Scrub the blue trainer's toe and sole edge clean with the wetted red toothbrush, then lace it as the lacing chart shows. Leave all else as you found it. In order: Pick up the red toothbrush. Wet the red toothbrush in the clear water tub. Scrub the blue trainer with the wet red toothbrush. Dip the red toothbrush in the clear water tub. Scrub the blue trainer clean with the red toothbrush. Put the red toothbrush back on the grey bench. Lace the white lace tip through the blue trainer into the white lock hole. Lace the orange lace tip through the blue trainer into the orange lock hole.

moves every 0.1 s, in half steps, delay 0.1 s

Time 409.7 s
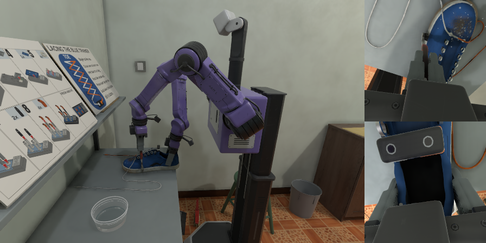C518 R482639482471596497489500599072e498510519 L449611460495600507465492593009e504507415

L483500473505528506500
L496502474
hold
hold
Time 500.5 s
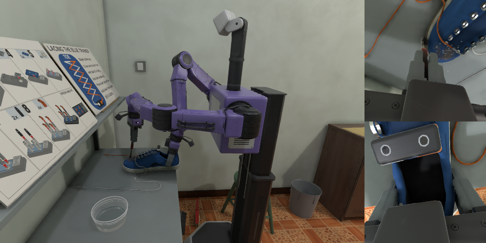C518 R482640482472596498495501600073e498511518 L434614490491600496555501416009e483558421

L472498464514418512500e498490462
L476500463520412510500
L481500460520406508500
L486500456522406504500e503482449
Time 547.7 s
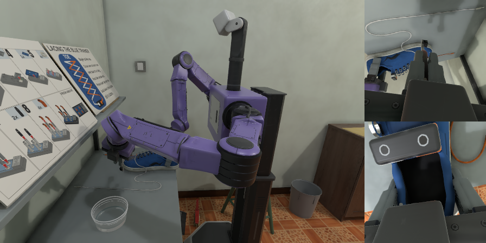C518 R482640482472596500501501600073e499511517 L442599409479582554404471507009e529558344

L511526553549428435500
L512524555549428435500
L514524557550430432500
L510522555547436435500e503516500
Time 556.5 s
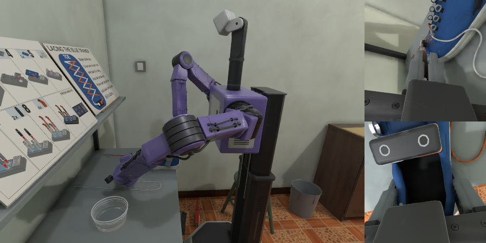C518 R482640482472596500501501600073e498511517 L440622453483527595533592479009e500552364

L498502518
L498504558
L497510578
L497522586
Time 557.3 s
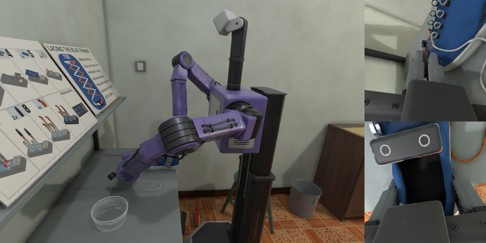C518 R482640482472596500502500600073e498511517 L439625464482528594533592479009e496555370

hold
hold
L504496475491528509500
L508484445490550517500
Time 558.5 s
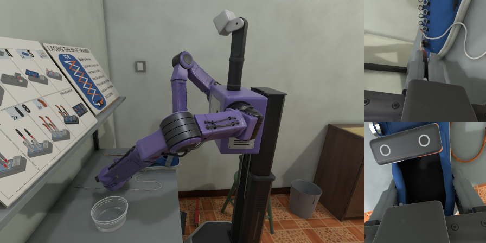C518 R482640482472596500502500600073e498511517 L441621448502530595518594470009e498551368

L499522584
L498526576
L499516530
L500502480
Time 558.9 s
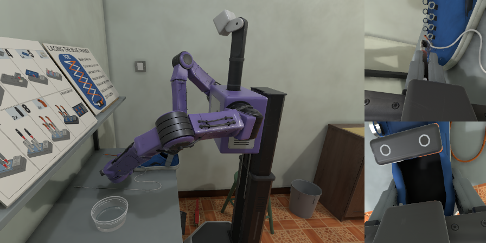C518 R482640482472596500502500600073e498511517 L441623461502529596518594471009e493553374

L502494442
L503492422
L502500417
L504508426
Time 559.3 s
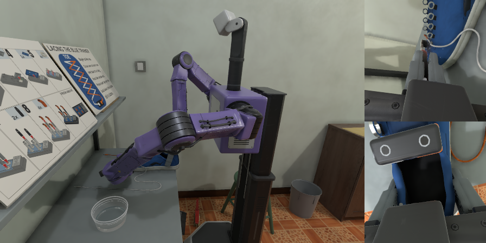C518 R482640482472596500502500600073e498511517 L441622456502529596518594471009e495552371

L501510467
L498504518
L496506560
L497512581
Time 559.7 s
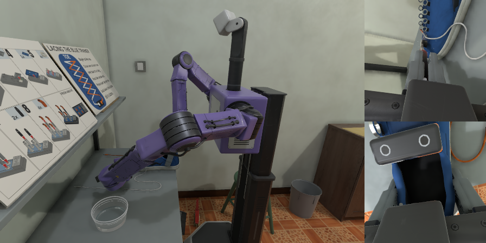C518 R482640482472596500502500600073e498511517 L441621448502530595518594470009e497551368

L499524584
L499526574
L501516529
L500502480
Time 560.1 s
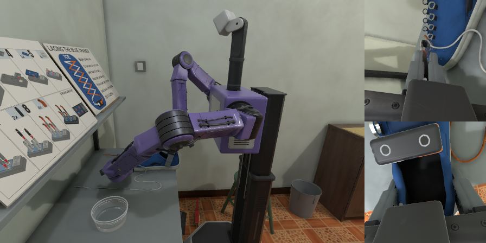C518 R482640482472596500502500600073e498511517 L441623461502529596518594471009e493553374

L502494442e521484470
L503492422e526486461
L502500417e528488463
L501508426e520492473
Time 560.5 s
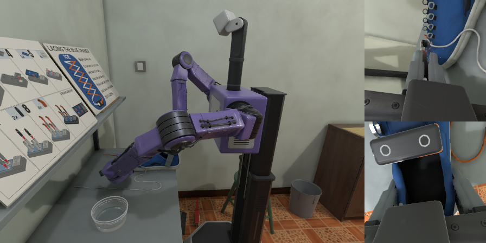C518 R482640482472596500502500600073e498511517 L441621456502529596518594471009e495552371

L501508470e507490493
L498506518e492490513
L498506558
L497514578
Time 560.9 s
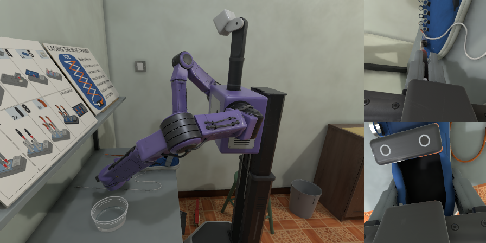C518 R482640482472596500502500600073e498511517 L441621448502530595518594470009e498551368

L497522586
L498526576
L499516530
L502502479
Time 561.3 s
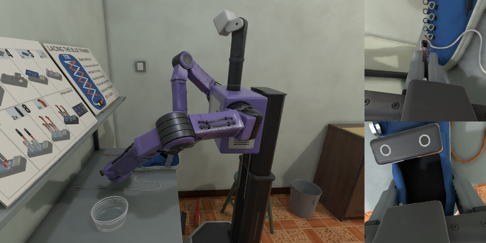C518 R482640482472596500502500600073e498511517 L440623461502529596518594471009e493553374

L502494442
L503492422
L502500417
L502508424
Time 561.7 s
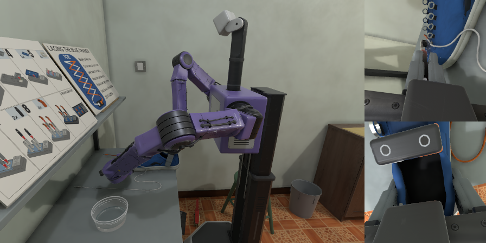C518 R482640482472596500502500600073e498511517 L441621456502529596518594471009e495552371

L501510467
L498506518
L496506560
L497514581
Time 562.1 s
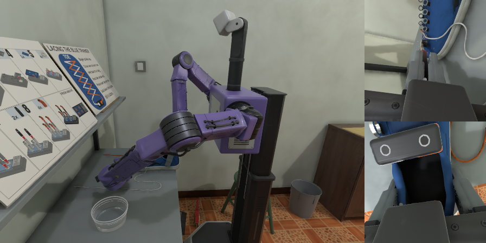C518 R482640482472596500501500600073e498511517 L441621448502530595518594470009e497551368

L499522584
L499526574
L499516530
L500502480
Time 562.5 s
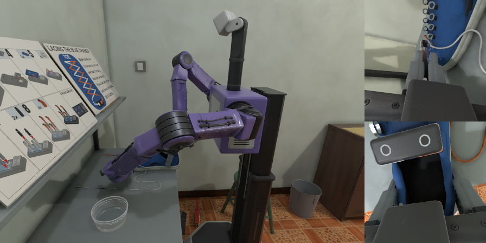C518 R482640482472596500502500600073e498511517 L440623461502530596518594471009e493553374

L502494442
L503492422
L502500417
L501508426
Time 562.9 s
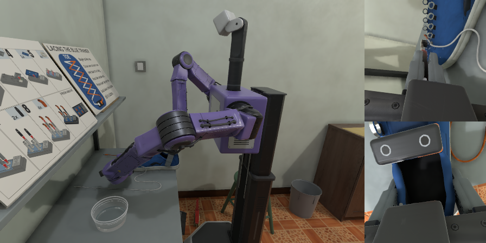C518 R482640482472596500502500600073e498511517 L441622456502529596518594472009e495552371

L499508471e507496490
L500504520e495498506
L498506558e483496524
L497514578
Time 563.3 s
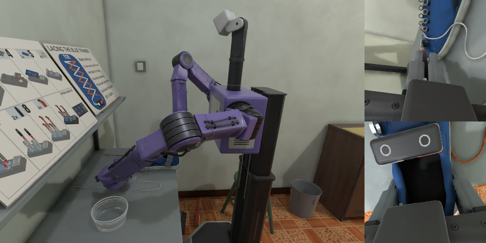C518 R482640482472596500502500600073e498511517 L441621448502530595518594470009e498551368

L499524584
L498526576
L501516532
L502502479
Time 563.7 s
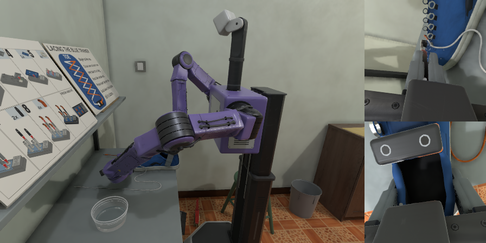C518 R482640482472596500502500600073e498511517 L440623461502529596518594471009e493553374

L502494442
L503492422
L502500417
L501506423
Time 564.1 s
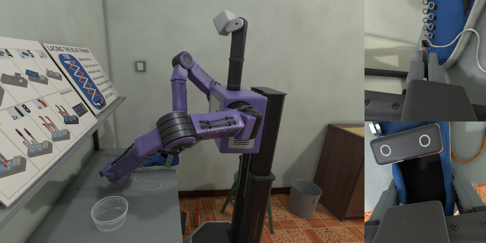C518 R482640482472596500502500600073e498511517 L441621456502529596518594471009e495552371

L499498444
L498486470495500496500e504472499
L495482489
hold
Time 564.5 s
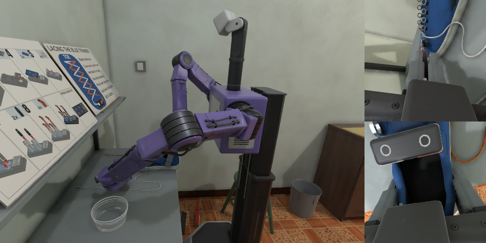C518 R482640482472596500502500600073e498511517 L441621445502531595519593469009e498549367

hold
L497498500502500499500
hold
L498500501
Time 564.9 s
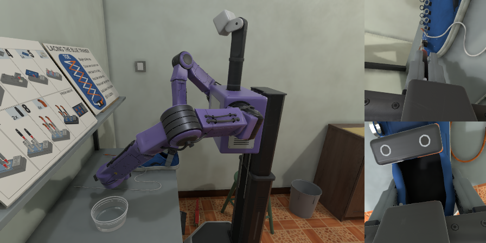C518 R482640482472596500502500600073e498511517 L441619445503532595519593468009e498547368

L485490496493506517500
L461472484481518548500
L447460471469528577500
L453464462462530594500
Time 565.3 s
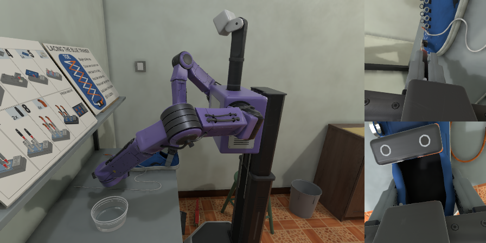C518 R482640482472596500502500600073e498511517 L439617444503535593509593464009e498545369

L467478465466524583500
L483490476478514552500
hold
hold
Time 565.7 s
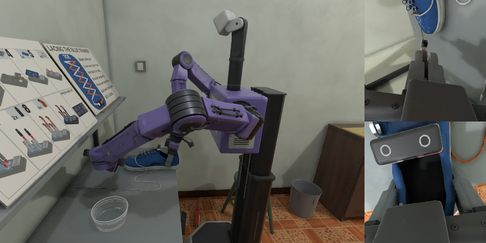C518 R482640482472596500502500600073e498511517 L433612438495552585461577450009e501537368

hold
hold
L513500471495516528500
L528496440489534557500
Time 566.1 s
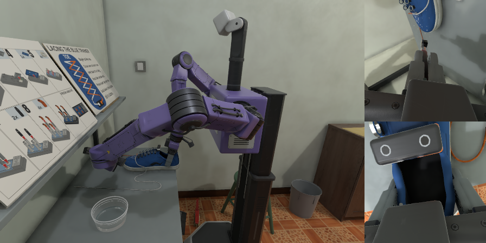C518 R482640482472596500502500600073e498511517 L433612438494553584459576449009e501536368

L541492416484548578500
L543490412479554581500e572498436
L535488416476558579500e569498445
L528484419470562575500e560498457
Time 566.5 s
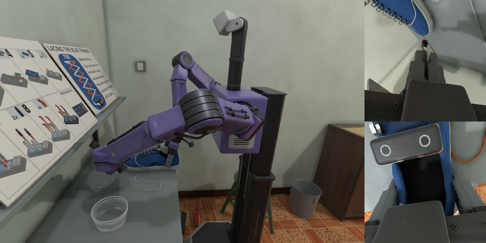C518 R482640482472596500502500600073e498511517 L439611426492557582424549458009e511536359

L522480420466562573500
L519478420462564571500
L518474423459564569500
L516472427457564568500
